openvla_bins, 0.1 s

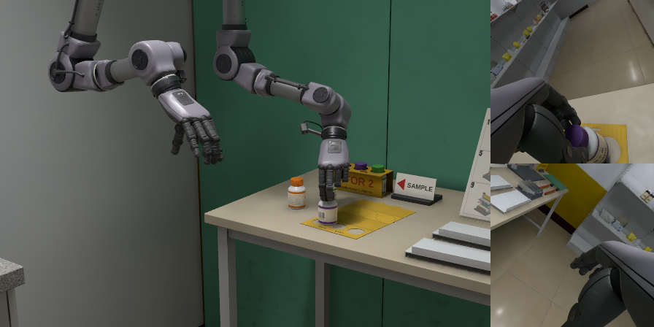R -105 -22 1647, 2 97 26, 78 14 -61, 96, tips 15 -12 123, 26 105 124, 5 106 125, -16 106 122, -40 102 103. L 207 76 1988, 2 96 26, 15 -26 95, 29, tips 15 -20 125, 22 -63 126, 5 -66 126, -11 -40 66, -27 -38 59. Base. Camera 676, -2 -97 -26

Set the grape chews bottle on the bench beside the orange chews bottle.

128 128 128 128 128 128 255 128 128 128 128 128 128 128 128 128 128 128 128 128 128 128 127 127 129 128 128 128 34 128 124 127 128 129 128 128 129 128 128 128 126 128 128 127 128 128 128
